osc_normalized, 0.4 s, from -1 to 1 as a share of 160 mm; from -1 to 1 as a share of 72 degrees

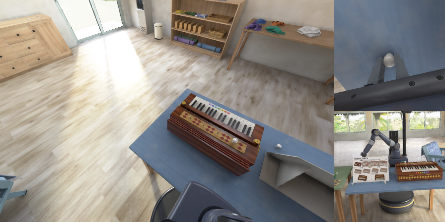R 256 -448 27, 0 0 -100, 100 0 0, 22. Base. Camera 1 198 775, 50 38 -78, 61 -79 0

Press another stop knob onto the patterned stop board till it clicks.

[0.023, 0.081, 0.313, 0.000, 0.000, 0.052, 1.00, 0.000, 0.000, 0.000]
